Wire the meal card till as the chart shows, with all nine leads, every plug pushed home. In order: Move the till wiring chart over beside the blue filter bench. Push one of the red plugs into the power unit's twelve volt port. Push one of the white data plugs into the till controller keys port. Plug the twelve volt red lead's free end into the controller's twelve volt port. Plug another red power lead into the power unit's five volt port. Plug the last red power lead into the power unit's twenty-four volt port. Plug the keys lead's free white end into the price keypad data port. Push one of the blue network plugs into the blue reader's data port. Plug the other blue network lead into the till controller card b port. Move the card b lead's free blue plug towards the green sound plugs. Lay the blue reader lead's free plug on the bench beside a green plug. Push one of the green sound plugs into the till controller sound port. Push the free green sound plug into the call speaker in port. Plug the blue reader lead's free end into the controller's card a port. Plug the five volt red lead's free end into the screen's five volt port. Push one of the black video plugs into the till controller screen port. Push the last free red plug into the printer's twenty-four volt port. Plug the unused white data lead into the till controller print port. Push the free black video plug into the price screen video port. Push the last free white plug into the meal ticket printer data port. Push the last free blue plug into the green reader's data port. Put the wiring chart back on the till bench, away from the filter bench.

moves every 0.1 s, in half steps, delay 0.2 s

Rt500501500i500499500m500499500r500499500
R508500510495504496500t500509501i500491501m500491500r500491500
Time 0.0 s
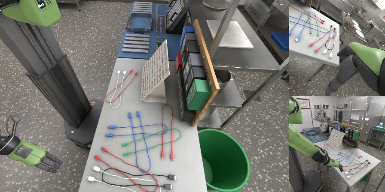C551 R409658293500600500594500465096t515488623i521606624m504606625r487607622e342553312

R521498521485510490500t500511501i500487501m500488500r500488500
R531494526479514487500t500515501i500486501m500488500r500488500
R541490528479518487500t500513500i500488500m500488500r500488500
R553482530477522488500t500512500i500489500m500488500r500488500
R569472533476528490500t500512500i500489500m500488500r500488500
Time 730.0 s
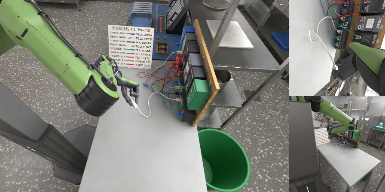C551 R497644359530561427580526554004t515534624i516561625m506545563r490543556e477576315

R537486556502470500500
R539488556502470500500
R543488559502470498500
R544490561502470498500
R546492561502470498500
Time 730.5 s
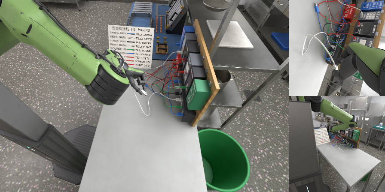C551 R508640374550561439561525575004t515534624i516561625m506545563r490543556e484570322

R551494559504472498500t502514496i502485495
R557496558506472498500t503517495i503483494
R561498556506474498500t503520493i504480492
R563500552506474498500t503522491i504478491
R565502546508476498500t503524490i504475489
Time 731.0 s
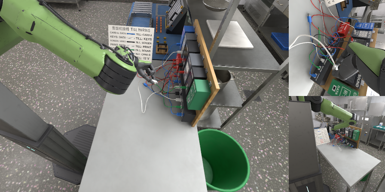C551 R523639391565562456539521589004t515534624i516561625m506545563r490543556e488567327

R572502542510478499500t503525490i503474489
R576506537512480501500
R578508531516480501500
R575508523516482503500
R567508516516484503500
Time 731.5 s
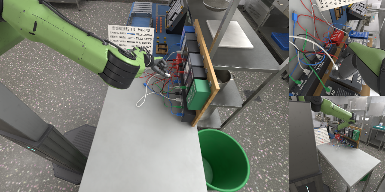C551 R542641403573564476520513597003t515535624i517560625m506545563r490543556e490567330

R540504508512490501500
R514500505
Rt504522491i503478490
R498500500t503514495i501485494m500500499
Rt503511497i498488496
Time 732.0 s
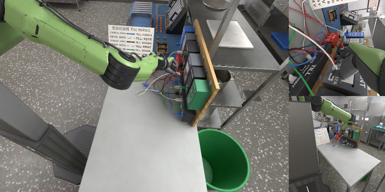C551 R554642406574567489511504599003t515535624i517560625m506545563r490543556e489569331

Rt505510497i495488495
Ri499488496
Rt503512496i501489496
hold
hold
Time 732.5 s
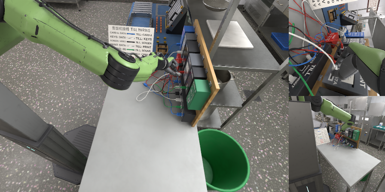C551 R554642406574567489511504599004t517534624i516560625m506545562r490543556e489569331

hold
hold
hold
R510516493496490496500t500512496i502488496m500500501
R519528485494482494500
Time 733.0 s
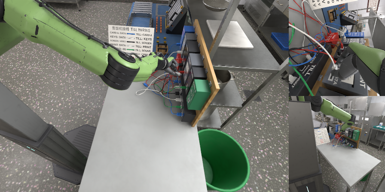C551 R554642406574567489511504599004t517534624i516561625m506545562r490543556e489570331

R521526487496486494500t500513496i502487496
R518516493t500511496i501488496
R512508497502500498500
R508504498t501511497i502488496
R508500500500500498500
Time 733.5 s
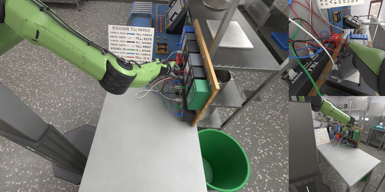C551 R558647404577564494502507600004t516534624i515561625m506545563r490543556e486575331

R506500500500500498500
R506500500
R506500498
hold
R504500500500500500500t500515495i503486495
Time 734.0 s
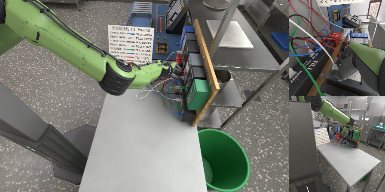C551 R560648404578563495502505600004t516534624i516561625m506545563r490543556e486577332

Rt500517494i503483494
Rt500520493i503481493
Rt501522491i503478491
Rt501525490i504476490
Rt501526489i504474488
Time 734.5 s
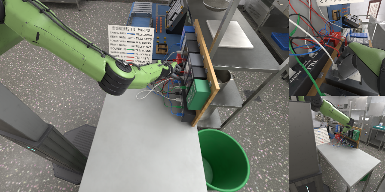C551 R560647404578563495502505600003t516534624i517560625m506545563r490543556e486577332

R506500498t501526489
R508500496500500498500t501527489
R510500497
R512502497
R514502495
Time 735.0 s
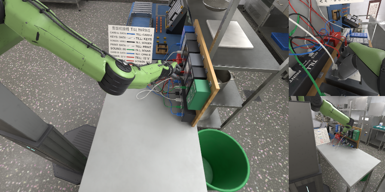C551 R561647404578562495502505600003t516535624i516560625m507545563r490543556e486577332

R516502495
hold
hold
hold
R516504493500500498500t500530486i506470485
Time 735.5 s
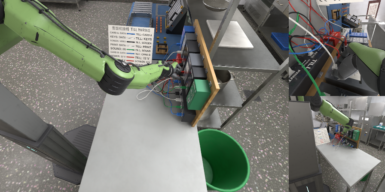C551 R561647404578562496502505600003t517535624i516560625m507545563r490543556e486578333

R521504491t500533484i506467483
R523504489i507467483
R525504487t502534483
Rt503534483
hold
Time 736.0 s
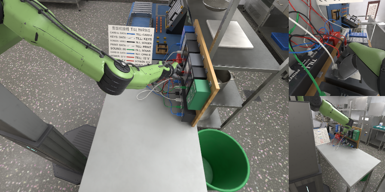C551 R562647403579562496501504600002t516536624i516561625m506545563r490543556e485579333

hold
hold
R506502498t502526489i505474489
R498502504498502500500t500509497i501491497
R498502506t500499500i500501500
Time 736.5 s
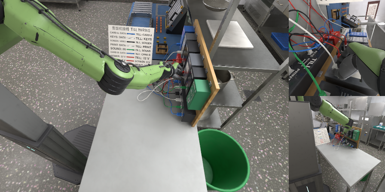C551 R562647403579562496502504600002t517536624i515561625m507545563r490543556e485578333

Rt501499500i500502500
R498500502t501498500i500503500
R498500502t501497500i500504500
Rt500494500i500505500m500498503r500498504
Rt499493500i500502500m500499503r500497506
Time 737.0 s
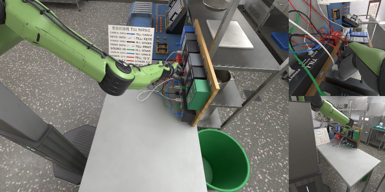C551 R562648404579562495502505600009t517531624i515564625m506545563r490543556e485578333

R498496500t499496500i500501500m500499508r500498507
R494490500500500502500t499499500m500499507r500499506
R490484499498500502500m500500505r500500504
R482476501496502504500m500500502r500500503
R468470504494504504500m500500502
